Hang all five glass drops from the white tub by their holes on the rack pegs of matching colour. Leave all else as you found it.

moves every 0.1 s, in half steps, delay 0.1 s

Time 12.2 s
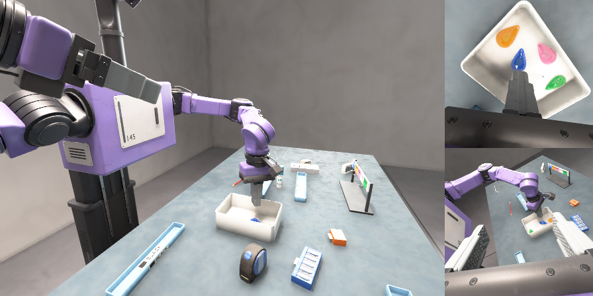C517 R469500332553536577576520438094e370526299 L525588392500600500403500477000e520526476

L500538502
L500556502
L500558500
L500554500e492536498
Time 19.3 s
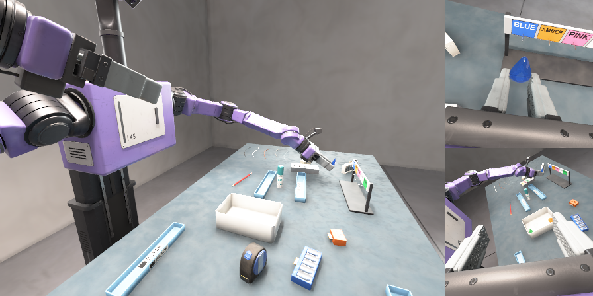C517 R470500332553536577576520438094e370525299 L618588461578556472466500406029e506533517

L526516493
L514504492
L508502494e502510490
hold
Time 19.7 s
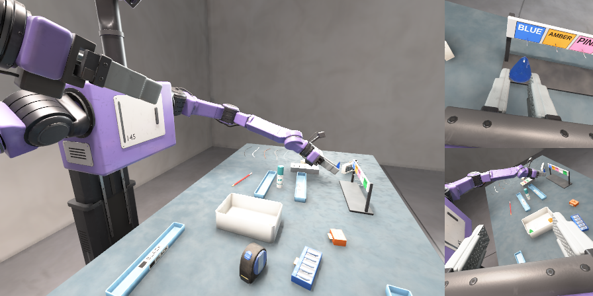C517 R469500331553536577576520438094e370525299 L622590460578555471466499406029e508535514

hold
hold
hold
L508506494
L516512489
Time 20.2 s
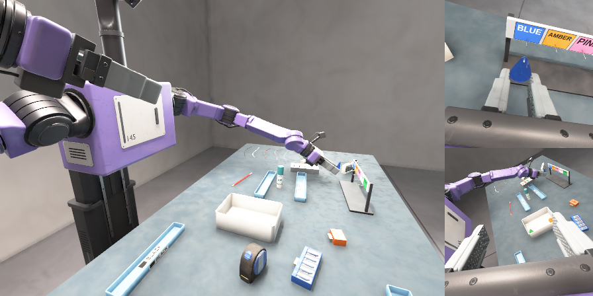C517 R469500332553536577576520438094e370525299 L622591459578555471466499406029e508536513

L525514485
L526510489
L522504491
L514502494
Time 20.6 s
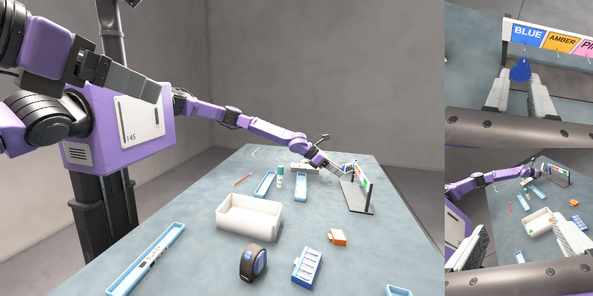C517 R470500331553536577576520438094e370525299 L626593457578555471466498406029e511537507

L510500496
hold
L506498498
L502500500
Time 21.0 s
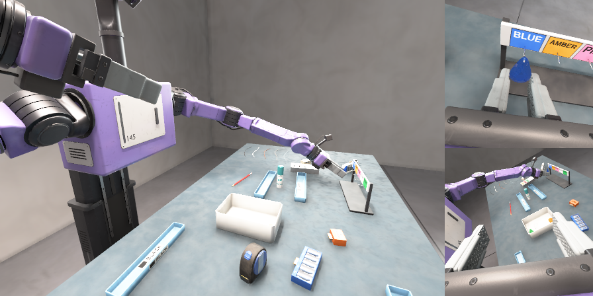C517 R469500332553536577576520438094e370525299 L628593456578555471466499406029e512537506

hold
hold
L502500500
L504502498
L506502496
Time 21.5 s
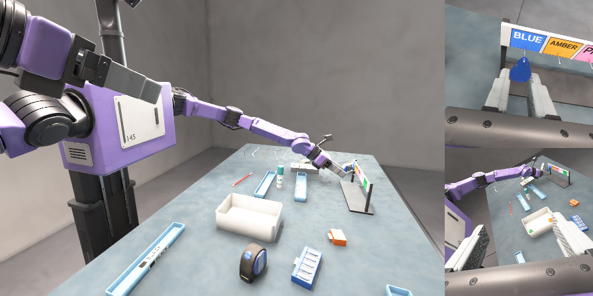C517 R469500332553536577576520438094e370525299 L628593457578555471466499406029e512537505

L506502496
L508500498
L508500498
hold
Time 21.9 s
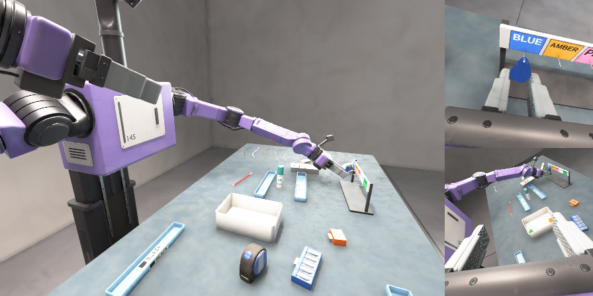C517 R469500332553536577576520438094e370525299 L629593456578555471466499406029e513537503

hold
hold
hold
L504500498500500500505
L508502496
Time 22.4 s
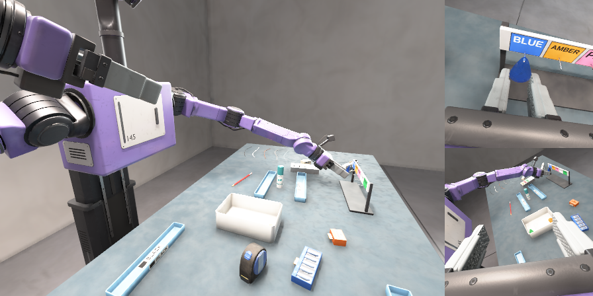C517 R469500332553536577576520438094e370525299 L630593456578555471466499406029e513537502

L510502496
L508500498500500500510
L504500498500500500506
hold
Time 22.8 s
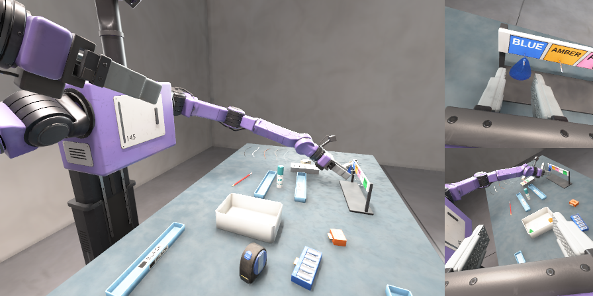C517 R469500331553536577576520438094e370525299 L631594455578555471466499406039e514537500

hold
L496498502
L482494507
L462484513504502500500
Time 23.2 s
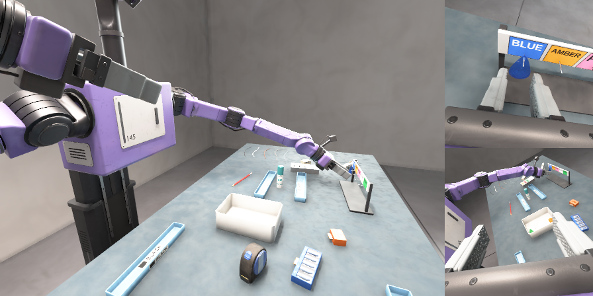C517 R469500331553536577576520438094e370525299 L631593455578555471466499406035e514537501

L442462508514506498500
L428442496526512499500
L413436477540518499500
L399442463550524502500
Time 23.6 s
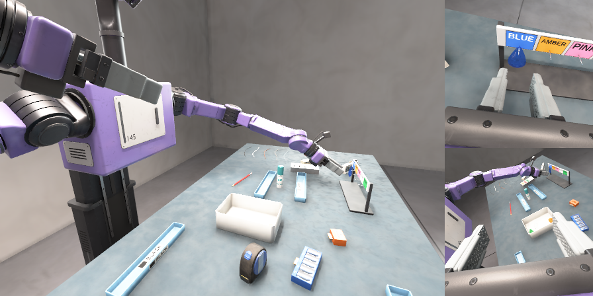C517 R469500332553536577576520438094e370525299 L621587456578557473462508408035e509531514

L390454452556530504500
L388462448558534504500
L386472444560536506500
L384478442560536506500e506474496
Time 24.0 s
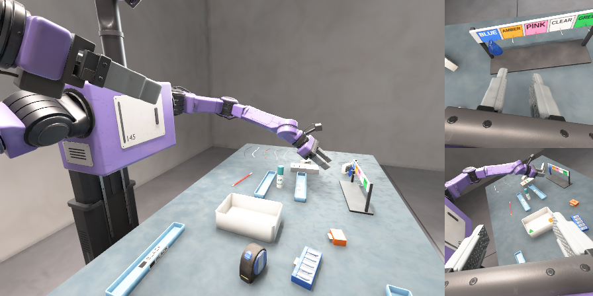C517 R469500332553536577576520438094e370525299 L600578447572567481445539426035e507524520

L384482438558538508500
L384486438558540510500
L386488436556540512500
L384492436556542514500
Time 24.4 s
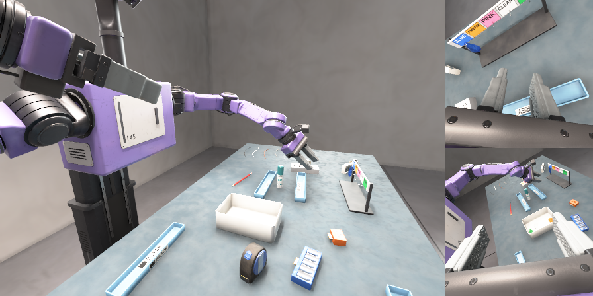C517 R469500332553536577576520438094e370525299 L582575437566574488431555454035e509519517

L384496434554542514500
L384498436554544516500
L384502434551546518500e532466429
L384504434549546520500e531466421
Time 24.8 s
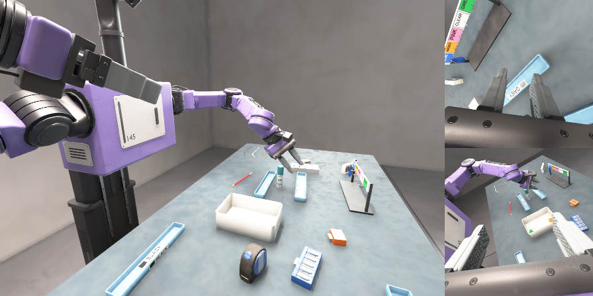C517 R469500332553536577576520438094e370525299 L562574426558581497419558491035e515513507

L384508434547548520500e529470411
L386510434547548522500e525468399
L386516434545548524500e521476395
L390522436543548523500e514480390
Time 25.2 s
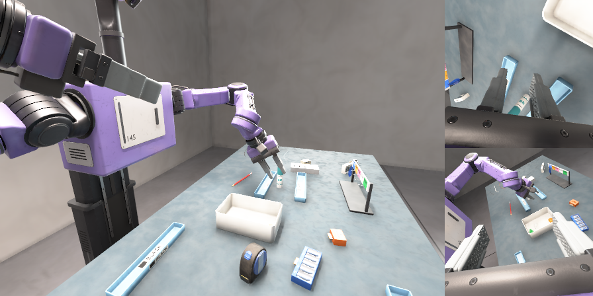C517 R469500332553536577576520438094e370525299 L543575414549587506416545531035e520508490

L398526439541550525500e507488396
L408532447539550525500
L425534456535548527500
L443536466531544525500
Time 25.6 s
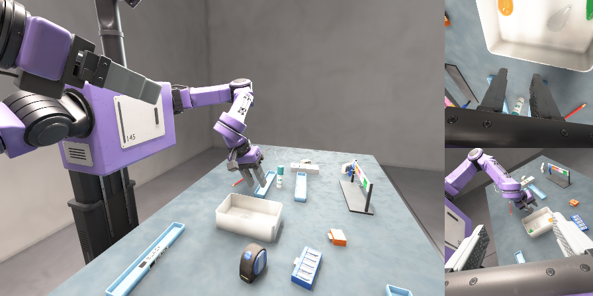C517 R469500331553536577576520438094e370525299 L525580404539591515426521563035e520506472

L465536479525538523500
L480532489517530517500
L492520496510518510500
hold
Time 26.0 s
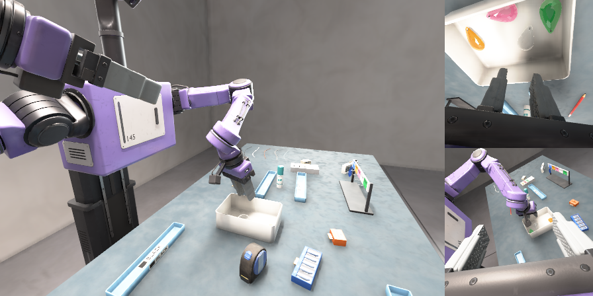C517 R469500331553536577576520438094e370525299 L519586400531592521440502580035e520508465

L500502500
hold
hold
L498522500500496500500
L498544500500494500500
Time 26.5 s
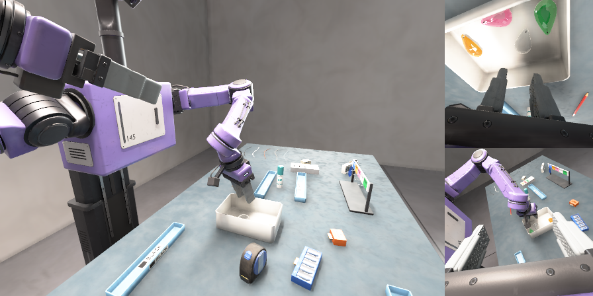C517 R469500331553536577576520438094e370525299 L519587400531593522442500581035e520508465

L498566500500494500500
L500570502
L500564502
L498550502
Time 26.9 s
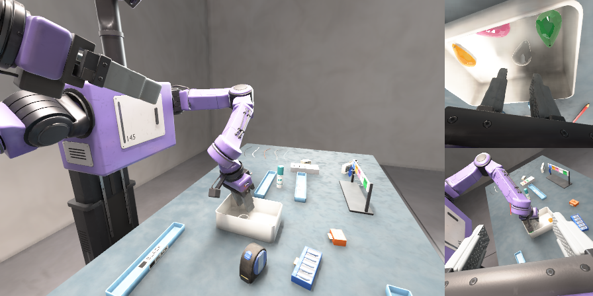C517 R469500331553536577576520438094e370525299 L519598400530593523439500579035e520515463

L498534500
L500522500
hold
L500504500
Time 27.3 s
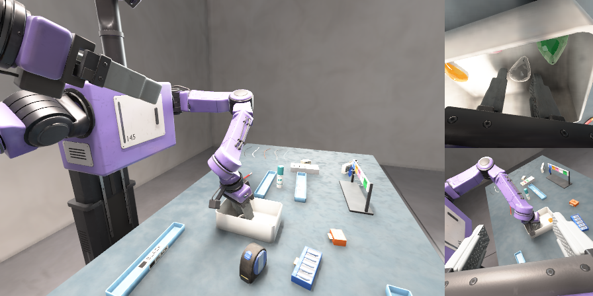C517 R469500331553536577576520438094e370525299 L518604400530593523439500579035e519518462

hold
hold
L500502500500500502492
hold
L500502500500500500492
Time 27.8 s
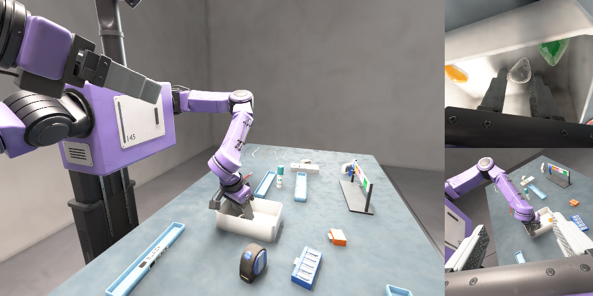C517 R469500332553536577576520438094e370525299 L518604400530593523439500580029e519518462

hold
L500488500500500500492
L500462500
L500428500e503464516
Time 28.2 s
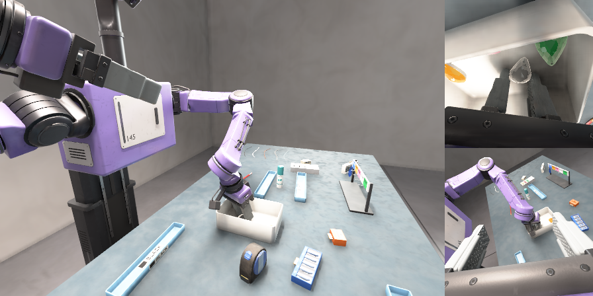C517 R469500331553536577576520438094e370525299 L518602400530593523439500580029e519517462

L500402500
L512394506498494496500
L534398513492486492500
L561418522483472483500
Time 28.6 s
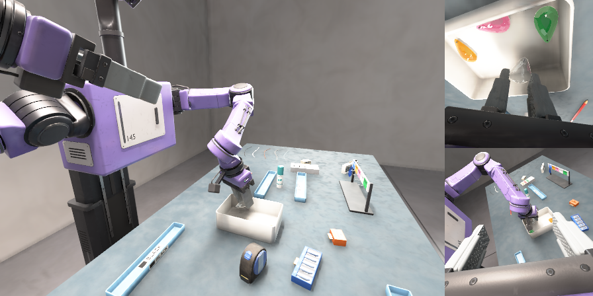C517 R469500331553536577576520438094e370525299 L519587400531593522438502579029e520507467

L587442531473458477500
L605464537463446471500
L613478540457440469500
L615486540453440468500
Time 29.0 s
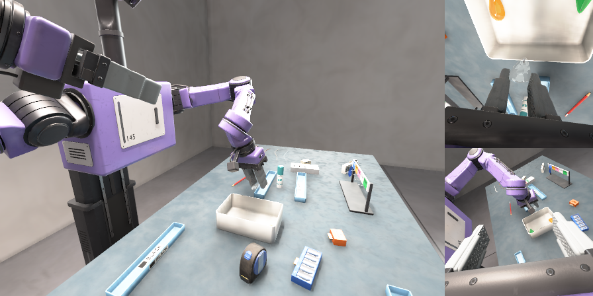C517 R469500331553536577576520438094e370525299 L534577405538591515422523558029e520505480

L615494538449440468500
L617498538447440470500e494548576
L615502538443442474500
L617506538441444476500
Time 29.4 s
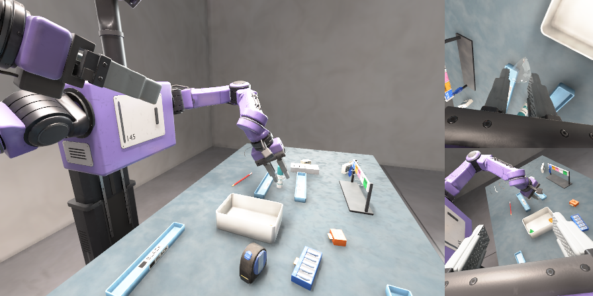C517 R469500331553536577576520438094e369525299 L554575412551586504415550515029e519512493

L617510538439446478500
L617514536437446480500
L615516534434448484500
L615520532432450486500
